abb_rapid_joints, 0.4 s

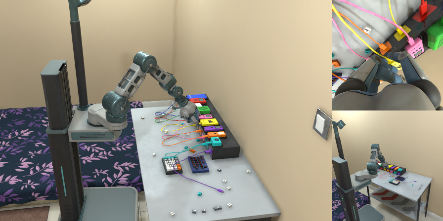R joints 51 -85 36 108 13 6 21, 625 86 95, 53 8 -84, 84 12 54, 0, tips 0 21 128, 13 0 160, 0 -19 95, -14 0 161. Torso joints 582. Base. Camera 322 -1707 1115, 6 89 -46, 100 -6 2
MoveAbsJ [51.4,-85.2,35.8,108.3,13.4,5.9,20.9], vmax, fine, tool0;
g_MoveTo 0.0;
Set_thumb [0.0,21.5,128.0];
Set_index [12.6,0.0,160.1];
Set_middle [0.0,-18.7,95.3];
Set_ring [-13.8,0.0,161.3];
Set_torso [581.7];
Set_base [0.0,0.0,0.0];

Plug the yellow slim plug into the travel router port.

MoveAbsJ [50.1,-82.4,36.0,105.7,11.7,10.3,19.4], vmax, fine, tool0;
Set_thumb [0.0,27.4,121.6];
Set_index [-0.3,0.0,153.5];
Set_middle [0.0,-23.3,98.0];
Set_ring [0.1,0.0,154.8];
